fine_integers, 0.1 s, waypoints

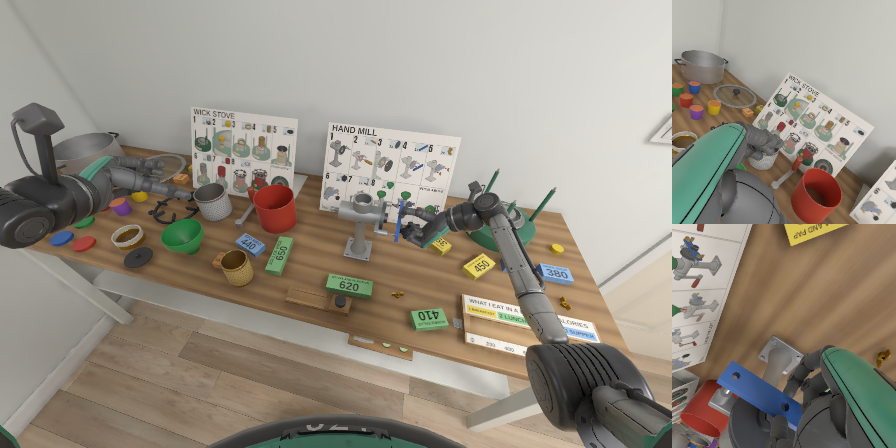R 573 -163 157, 36 93 -5, -1 -5 -100, 10, tips 18 29 107, 18 63 108, 6 45 63, -10 43 56, -22 42 51. L 469 302 367, 58 -58 -57, -71 -70 -1, 96, tips 15 12 123, 21 -106 124, 4 -106 125, -13 -107 122, -28 -104 102. Base. Head 0 46. Camera 81 0 649, 70 0 -72, 0 -100 0
57278,-16250,15702,-15995,2899,-2865,1005,1816,2902,10697,1829,6343,10810,630,4471,6298,-1001,4319,5582,-2196,4182,5051,46857,30153,36659,23177,-9707,12129,9600,1507,1198,12309,2111,-10567,12423,398,-10621,12529,-1256,-10690,12154,-2812,-10440,10221,0,0,0,-23,7982

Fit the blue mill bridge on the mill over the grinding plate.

57289,-15948,15669,-15990,2859,-2932,0,1922,4031,10249,2032,5038,10150,631,4473,6290,-1013,4342,5571,-2159,4184,5043,46816,30164,36654,23176,-9708,12131,9600,1504,1196,12309,2112,-10563,12425,398,-10616,12531,-1257,-10692,12153,-2813,-10437,10222,11,-9,-1,-68,7936
